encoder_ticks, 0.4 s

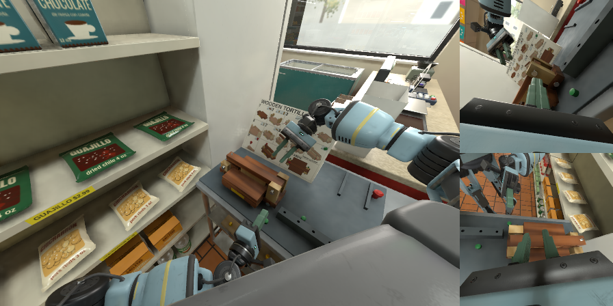R joints 91 61 -81 78 -45 86 -124, 472 -314 1042, -19 74 -64, 72 55 42, 25. L joints 54 7 -100 101 -55 -48 -161, 333 -204 934, 62 -79 0, -20 -16 -97, 0. Torso joints 490. Base. Head -17 41. Camera 127 -25 1422, 72 -21 -66, -29 -96 0
3085,2738,1132,2933,1532,3031,634,25,2668,2131,915,3195,1427,1507,219,0,490,0,0,2048,1860,2518

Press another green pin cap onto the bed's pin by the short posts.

3085,2747,1133,2945,1532,3029,635,25,2666,2129,913,3198,1426,1503,214,0,490,72,20,2148,1860,2518
